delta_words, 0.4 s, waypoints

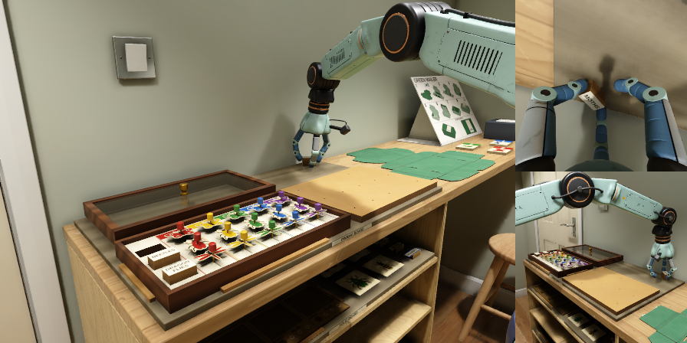R 154 255 1052, -12 98 14, -86 -3 -50, 47, tips 0 -31 146, 27 15 146, -28 17 147. Base. Camera 291, -1 27 96, 100 3 0

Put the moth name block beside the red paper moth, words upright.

R close 21t500505499i494497498m505497498
